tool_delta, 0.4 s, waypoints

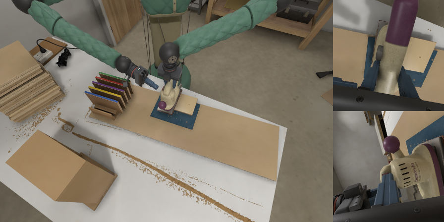R -76 697 539, 81 22 -55, -18 98 12, 0. L -1 709 561, 1 100 -1, 93 -1 -37, 34. Base. Camera 1669, -3 87 49, 100 3 0

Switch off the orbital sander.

R500500499500500500501 L502494508501501500490 B500500500
